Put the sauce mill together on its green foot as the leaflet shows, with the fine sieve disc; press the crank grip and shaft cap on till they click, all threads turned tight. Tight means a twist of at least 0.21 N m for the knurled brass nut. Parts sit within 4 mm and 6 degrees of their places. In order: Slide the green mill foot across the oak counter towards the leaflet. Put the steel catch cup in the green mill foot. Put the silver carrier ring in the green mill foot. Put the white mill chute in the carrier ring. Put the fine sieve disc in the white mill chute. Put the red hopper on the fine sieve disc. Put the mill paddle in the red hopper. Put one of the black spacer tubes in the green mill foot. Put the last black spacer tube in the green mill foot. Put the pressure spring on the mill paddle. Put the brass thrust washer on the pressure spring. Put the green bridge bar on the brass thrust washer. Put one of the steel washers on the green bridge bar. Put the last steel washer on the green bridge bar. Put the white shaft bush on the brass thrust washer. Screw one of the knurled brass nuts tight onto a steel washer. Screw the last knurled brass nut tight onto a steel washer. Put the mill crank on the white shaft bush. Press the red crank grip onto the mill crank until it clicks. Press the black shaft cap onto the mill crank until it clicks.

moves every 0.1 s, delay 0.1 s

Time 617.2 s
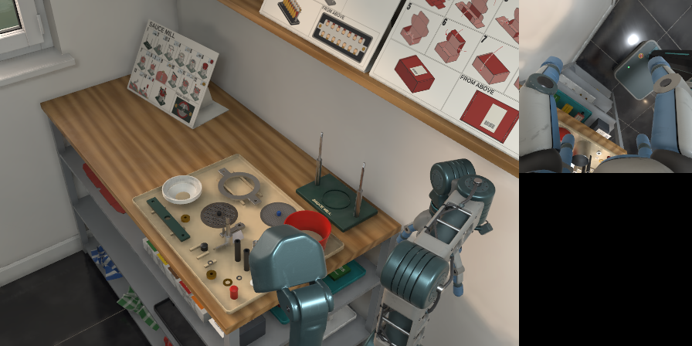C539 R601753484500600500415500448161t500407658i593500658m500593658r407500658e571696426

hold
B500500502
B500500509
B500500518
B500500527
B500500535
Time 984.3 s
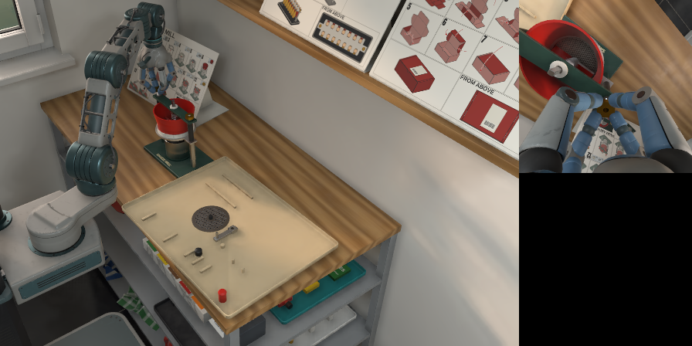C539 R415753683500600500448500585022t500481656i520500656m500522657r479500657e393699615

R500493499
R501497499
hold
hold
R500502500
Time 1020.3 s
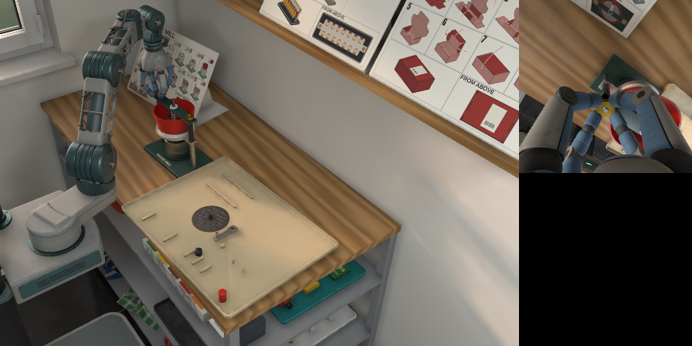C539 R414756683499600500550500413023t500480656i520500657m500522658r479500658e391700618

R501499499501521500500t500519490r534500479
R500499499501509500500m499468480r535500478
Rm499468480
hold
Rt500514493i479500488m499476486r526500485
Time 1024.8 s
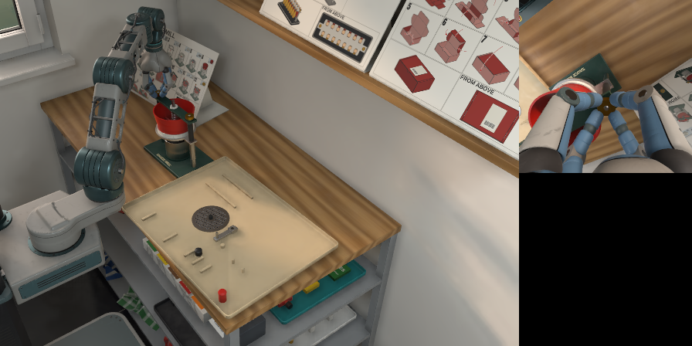C539 R415756683500600500561501579021t500480657i522500656m500520657r482500657e398702613

R500499501501503500500t500519490i475500486m500473484r525500485
R499499501500515500500t500522488i472500484m500470481r528500482
R499499501500525500500i471500483m500469481r529500481
R499499501500520500500m500469480
hold
R500499501
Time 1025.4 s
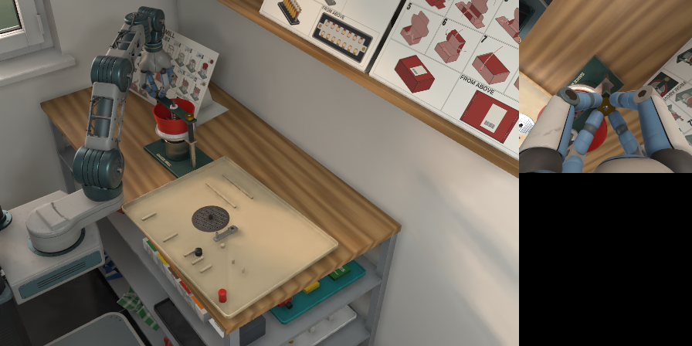C539 R415756683500600500577500563021t500480657i521500656m500520657r482500657e397702614

hold
Rt500517491i478500488m500476486r523500486
Rt500506497i492500496m500491496r508500496
Rt500499500i501500500m500501500r499500500
Rt500497500i503500500m500503500r497500500
Rt500496500i505500500m500505500r496500500
hold
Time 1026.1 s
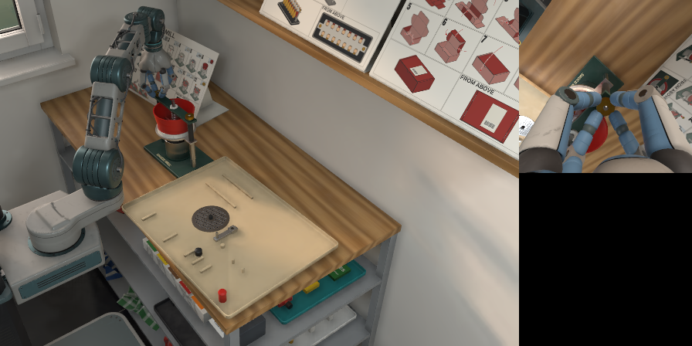C539 R415756683500600500578500562025t500478658i523500657m500522657r479500657e397701614

Rt500498500i501500500
Rt500498500i499500500r497500500
Ri499500501m500501500
Ri500500501m500501500
Ri501500501r498500500
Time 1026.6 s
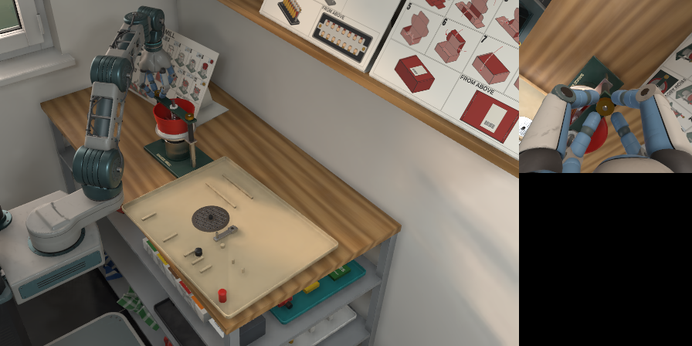C539 R414756683500600500579500562033t500474658i526500657m500526657r475500657e397702614

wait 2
R499501500t500505500i495500500m500496500r504500500
hold
Rt500505500i495500500m500496500
R500500500500501500500t500506500i495500500m500496500r504500500
Rt500501500i499500500m500496501r504500501
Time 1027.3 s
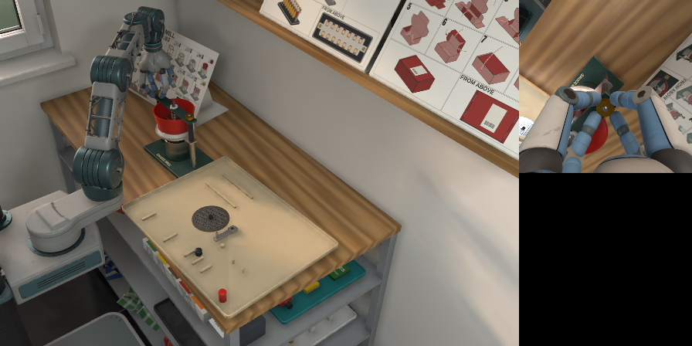C539 R414756683500600500579500561026t500478658i522500658m500523657r477500657e397702614

Rt500502499i498500499m500499500r501500500
Rt500509495i487500493m500488494r512500494
Rt500518490i474500486m500477486r523500486
Rt500523487i467500480m500469480r531500480
Rr530500481
R500499500500502499500
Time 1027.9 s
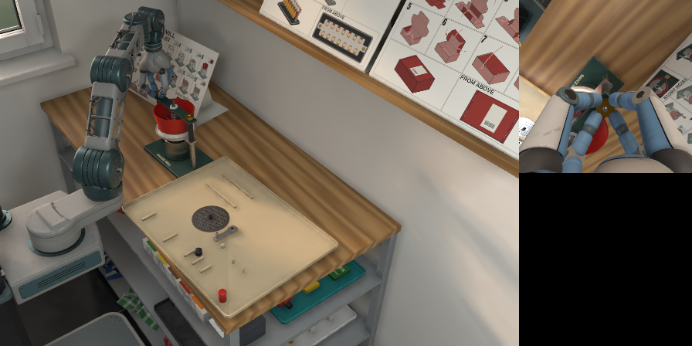C539 R414757683500600500579500561021t500480657i520500657m500520657r480500657e397702614

R500499500500511499500
R500499500500519500500
R500499500500515500500
hold
hold
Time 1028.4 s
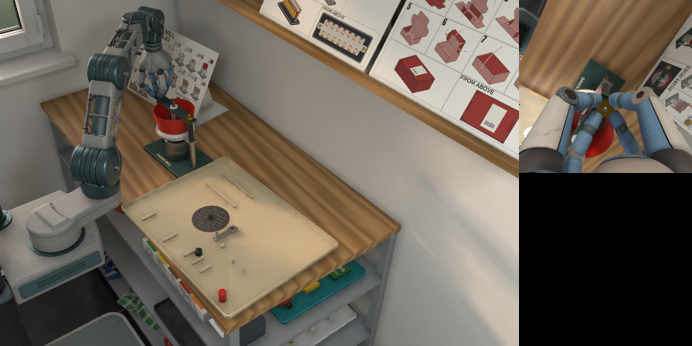C539 R414757683500600500588500547021t500480657i520500657m500520657r480500657e395700615

Rt500516492i476500487m500477487r523500487
Rt500506497i491500496m500492496r508500496
Rt500499500i501500500m500501500r499500500
Rt500497500i503500500m500503500r497500500
Rt500496500i504500500m500504500r496500500
hold
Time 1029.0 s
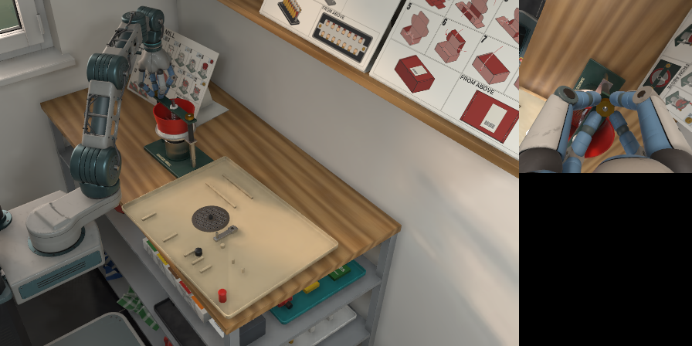C539 R414756683500600500589500546027t500477657i523500658m500523657r477500657e395700615

hold
Rt500499500i502500500
Rt500499500i502500500m500501500r499500500
Rt500499500m500501500
Rt500499500
Rm500501500
hold
R500499500
R500493500
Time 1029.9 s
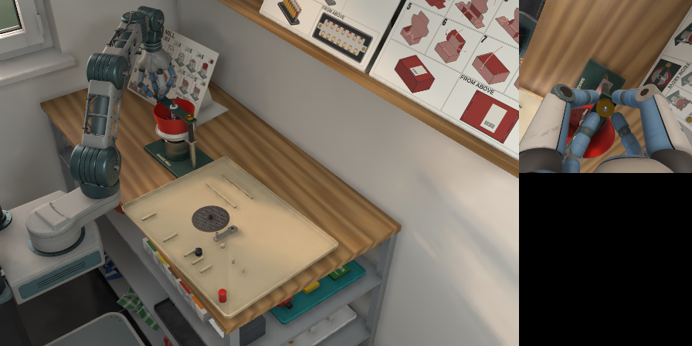C539 R414756683500600500589500545034t500474657i526500657m500526657r474500657e394700615

R500485500
R500474499e493495503
R501466496
R506469482500502500500
R511479465500505500500
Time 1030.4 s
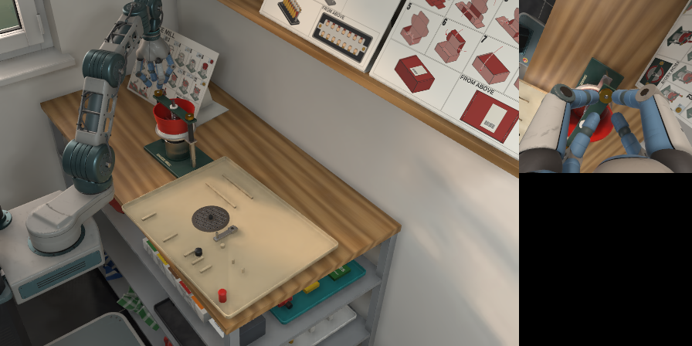C539 R414745682500600500589500545034t500474657i526500657m500526657r474500657e392698616

R515494453500507500500
R515507449500506500500
R515514449500506500500
R516515448500507501500
R516515448499507501500
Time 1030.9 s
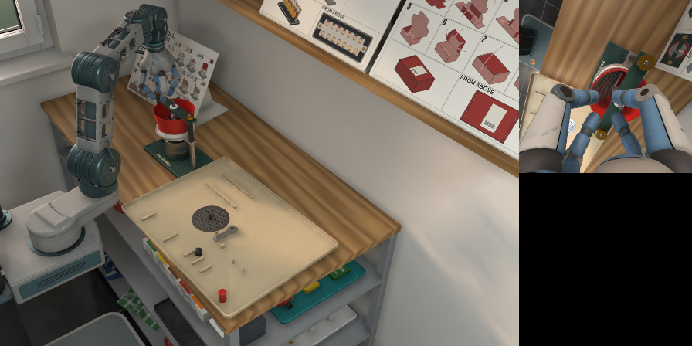C539 R422745657500600501594499535034t500474657i526500657m500526657r474500657e392689593

R516516449499507501500
R518516450499507500500
R521515450499507500500
R523515451499506500500
R525516452500507500500
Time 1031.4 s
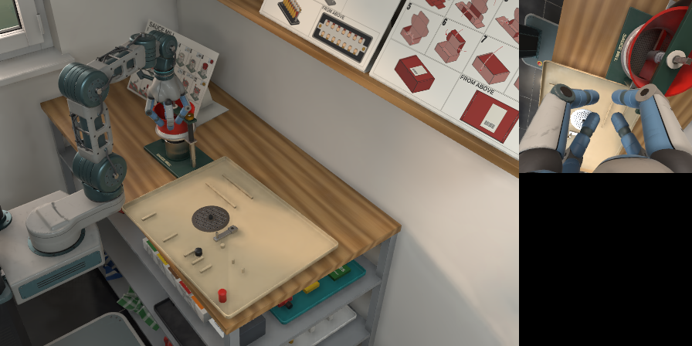C539 R432754630500600501597500522034t500474657i526500657m500526657r474500657e390686572

R527516454500507500500
R529515455499507500500
R531515456499507500500
R532516458500507500500
R534516459500507500500
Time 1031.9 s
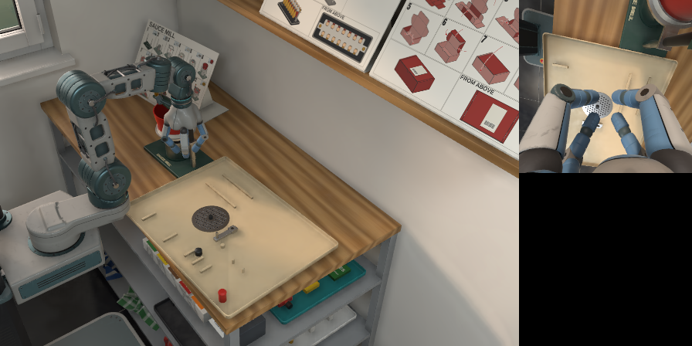C539 R447762606500600501600500510034t500474657i526500657m500526657r474500657e391686561

R536516460499507499500e519499491
R538515462499507499500
R538515462500506499500
R538516463500506500500
R537517463500507500500
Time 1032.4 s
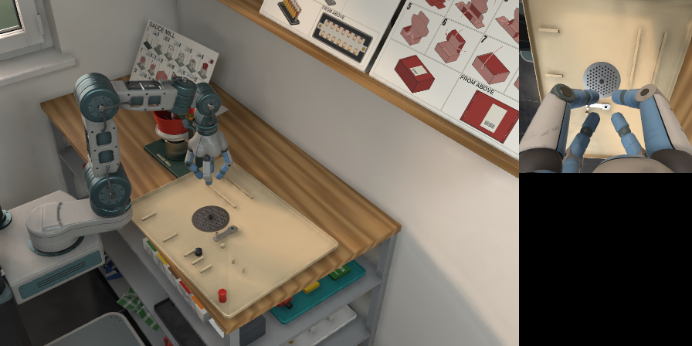C539 R466771585500600501600500498034t500474657i526500657m500526657r474500657e401686557

R535523465500507499500
R530530470500505499500
R519537481500503499500
R509540492
R501532499
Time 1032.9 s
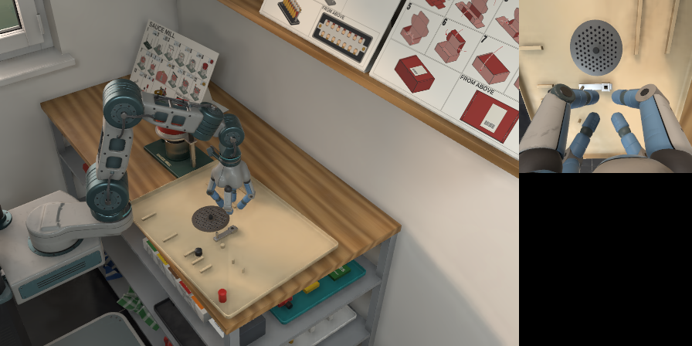C539 R481786570499600501599501489034t500474657i526500657m500526657r474500657e418689555

R499521501
R499511501
hold
hold
hold
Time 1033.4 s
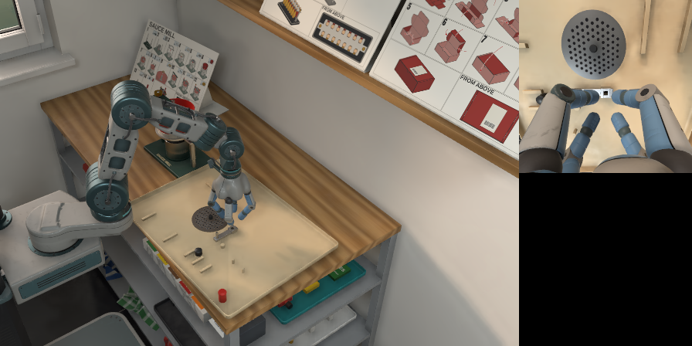C539 R481795570500600501599500489034t500474657i526500657m500526657r474500657e422691556

R500508501t500496500i504500500m500504500r496500500
R500517502499499500500
R500520502t500497500i503500500
R499518501m500501500
R499517500
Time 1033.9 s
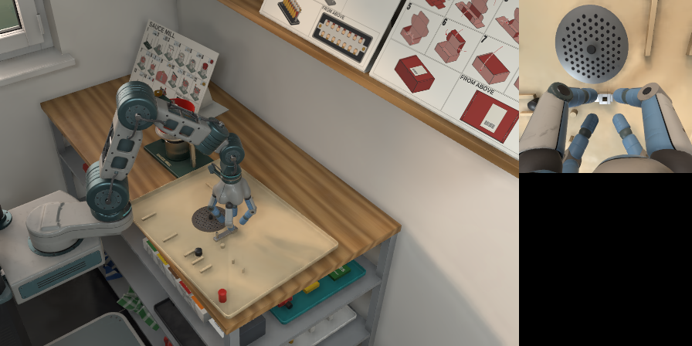C539 R481801571500600500599500490041t500470657i530500658m500530657r470500657e425692557

R500516500
R501513500
R500509500
hold
R499502500
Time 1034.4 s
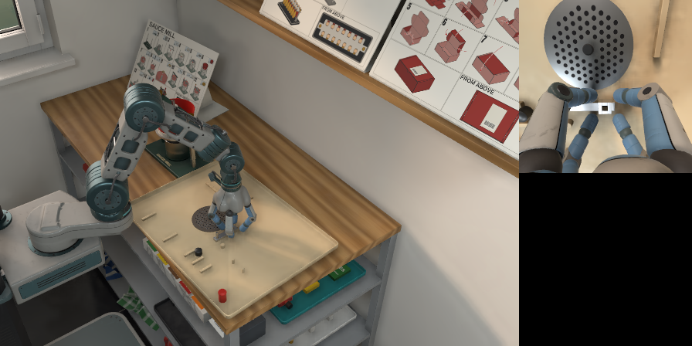C539 R481808571500600500599500490041t500470657i530500658m500530657r470500657e429694558

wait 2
R500500500t500504501i495500500m500496500r504500500
hold
Rt500504500i495500500m500496500r504500500
Rt500506500i495500500m500496500r504500500
Rt500506500i495500500m500496500r504500500
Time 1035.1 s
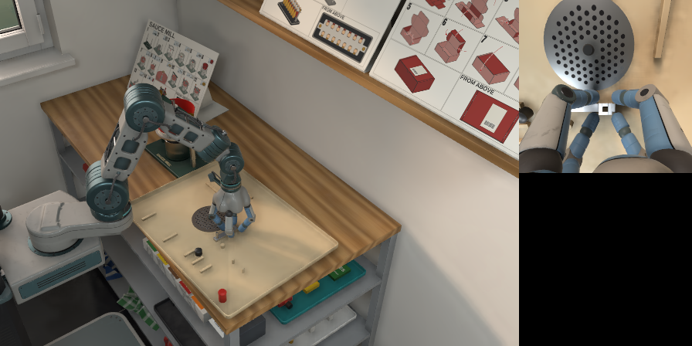C539 R481808571500600500599500490033t500474658i526500658m500527657r473500657e429694558

Rt500505500i495500500m500496500r504500500
Rt500500499i495500500m500501500r499500500
Rt500507496i490500495m500491496r509500496
Rt500514493i481500489m500481490r519500490
Rm500480490r521500490
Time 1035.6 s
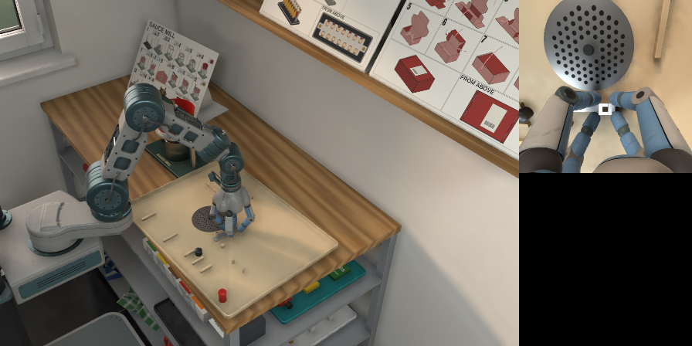C539 R481808571500600500599500490027t500478657i521500658m500525657r475500657e429694558

Ri483500491m500481491r519500491
Rt500511495i484500492r519500491
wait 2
R500495500
R500489500
R500479500
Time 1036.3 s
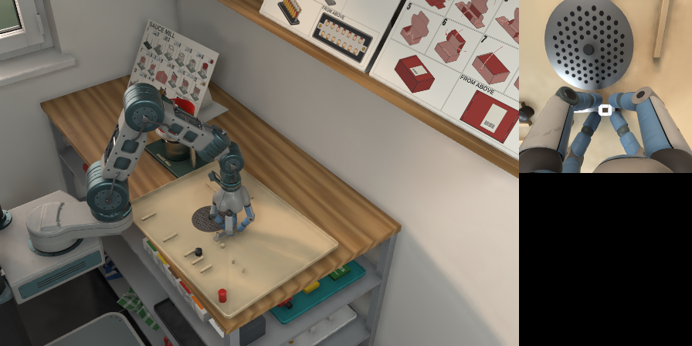C539 R481807571500600500599500490024t500480657i520500656m500523657r476500657e429694558

R500469500
R500457500
R500449501500499500500t500513494i482500490m499479489r522500489
R497446505500495501500t500514493i479500489m499476488r525500487
R494448510500491501500t500516492i477501487m499474486r527501485
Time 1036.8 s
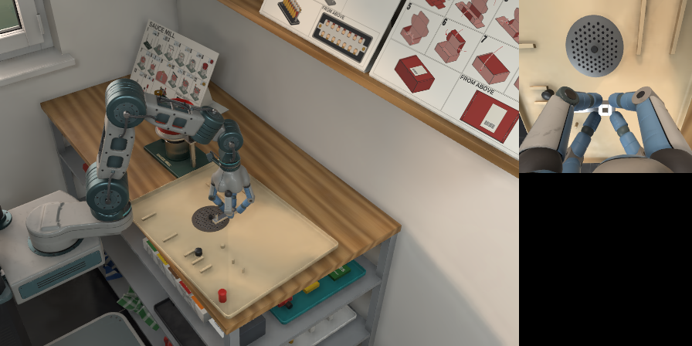C539 R481786571501600500600499491024t500480657i519500656m500523657r476500657e419689556

R492458515500486501500m499474486
R490470519500483501500i477501487m499474486r527501485
R489481521499481500500i477501487m498474486r527501485
R489486521499480500500i477501487m498474486r527501485
R489490521500481501500i477501487m498474486r527501485
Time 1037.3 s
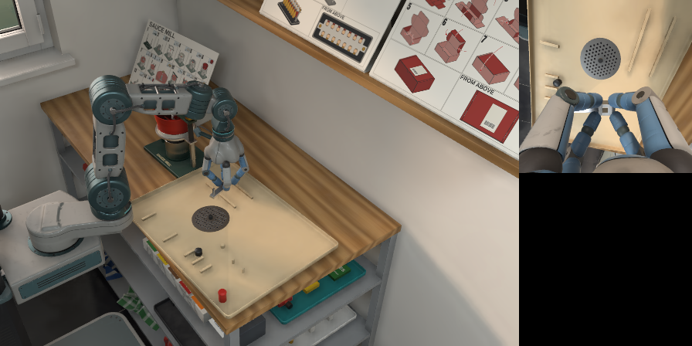C539 R476769580501600500598499519023t500481656i519500656m500523657r477500657e410687556

R489492520500481501500i477501487m498474486r527501485
R489492520500481500500i477501487m498474486r527501485
R488492520500481500500t500514494i480501489m498476488r525501487
R489493520500481500500t500515492i477501487m498474485r527501485
R489493521500481501500t500514494i480501489m498476488r525501487
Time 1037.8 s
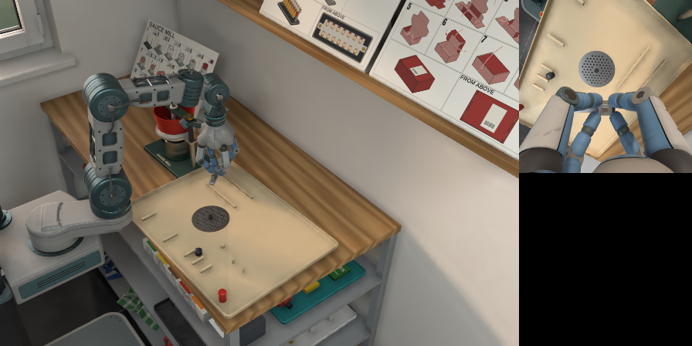C539 R470764590500600500585500552023t500481657i519500656m500523657r477500657e407687558

R489493521500482501500t499515492i477501487m498474485r527501485
R489493520500482500500i477501487m498474485r527501484
R489493520500481500500t499510495i485501492m497481490r520501490
R489492520501481500500i485501493m497481491r520501490
R489492520501481500500t499512495i482501491m497479489r522501488
